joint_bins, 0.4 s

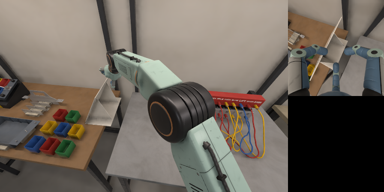R joints -39 42 54 -3 36 136, 627 506 1183, 53 45 -72, 4 -86 -50, 46, tips 0 -31 133, 27 15 132, -27 16 133. Torso joints 305. Base. Camera 53 222 1566, 75 11 -66, 14 -99 0

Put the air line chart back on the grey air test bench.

128 127 130 128 127 128 82 128 128 128 128 128 128 128 128 128 128 146 159 128
